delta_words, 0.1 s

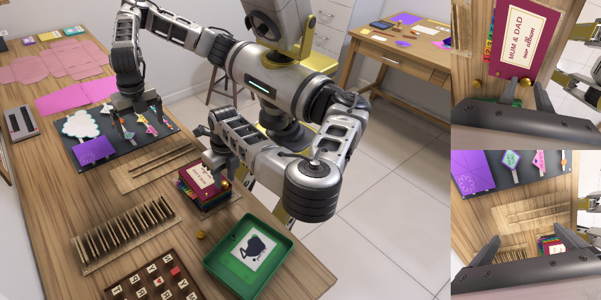R -246 540 682, 0 100 0, 81 0 59, 110. L -5 627 553, 0 100 0, 78 0 62, 35. Base. Camera 697, 0 68 73, 100 0 0

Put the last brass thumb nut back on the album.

R tipaway 0 L left 2 up 20 near 4 ccw 1 B500500500
